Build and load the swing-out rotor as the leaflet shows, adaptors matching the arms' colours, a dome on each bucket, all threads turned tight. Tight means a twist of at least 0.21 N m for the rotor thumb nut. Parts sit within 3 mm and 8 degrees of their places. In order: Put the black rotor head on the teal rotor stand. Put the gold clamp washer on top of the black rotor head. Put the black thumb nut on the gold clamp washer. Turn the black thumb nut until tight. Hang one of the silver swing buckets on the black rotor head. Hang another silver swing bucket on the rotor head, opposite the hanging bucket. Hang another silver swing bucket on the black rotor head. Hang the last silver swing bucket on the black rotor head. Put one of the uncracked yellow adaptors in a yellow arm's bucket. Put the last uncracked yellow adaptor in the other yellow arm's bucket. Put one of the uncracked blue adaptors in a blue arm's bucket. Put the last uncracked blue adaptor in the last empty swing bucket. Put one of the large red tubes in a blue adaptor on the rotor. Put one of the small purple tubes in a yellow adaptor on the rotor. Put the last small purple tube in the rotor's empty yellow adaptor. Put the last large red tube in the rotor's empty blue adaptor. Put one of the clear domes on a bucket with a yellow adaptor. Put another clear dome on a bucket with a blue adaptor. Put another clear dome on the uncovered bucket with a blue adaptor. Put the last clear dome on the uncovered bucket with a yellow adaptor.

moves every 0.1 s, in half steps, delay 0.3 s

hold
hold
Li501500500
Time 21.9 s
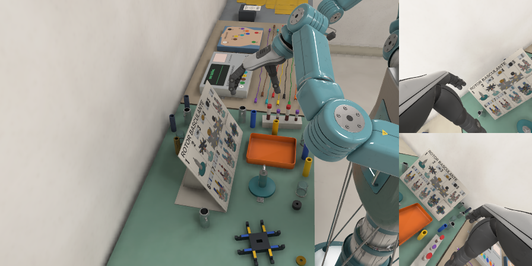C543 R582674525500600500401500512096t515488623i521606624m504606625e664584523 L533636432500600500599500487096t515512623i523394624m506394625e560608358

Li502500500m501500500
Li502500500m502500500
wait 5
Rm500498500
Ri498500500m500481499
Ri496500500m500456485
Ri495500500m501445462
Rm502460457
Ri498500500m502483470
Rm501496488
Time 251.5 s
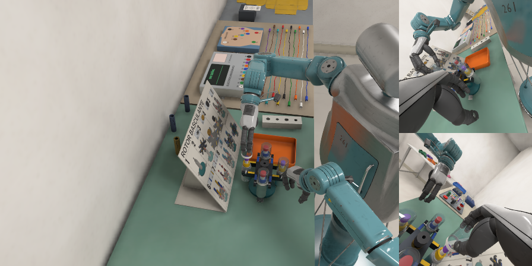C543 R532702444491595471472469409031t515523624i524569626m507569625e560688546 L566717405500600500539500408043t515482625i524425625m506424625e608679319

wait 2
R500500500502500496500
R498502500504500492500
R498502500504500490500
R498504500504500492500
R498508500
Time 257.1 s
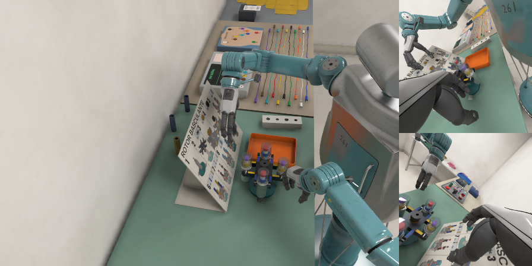C543 R519695459499599486470487406070t515504624i524589626m507589625e556682544 L566717405500600500539500408043t515482625i524425625m506424625e608679319

done
